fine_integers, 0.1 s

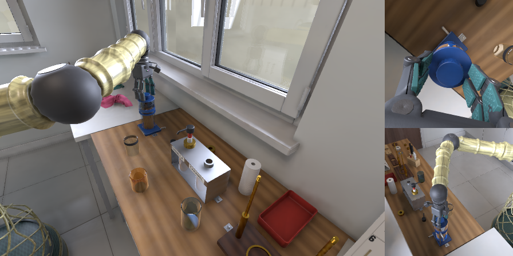R 822 -316 202, 1 -1 -100, -98 -19 -1, 66. Camera 298 -979 572, 67 48 -56, 61 -79 4
82220,-31601,20176,24196,-20035,150,6550

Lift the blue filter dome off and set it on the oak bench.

82181,-31589,20225,19812,-24357,136,6552
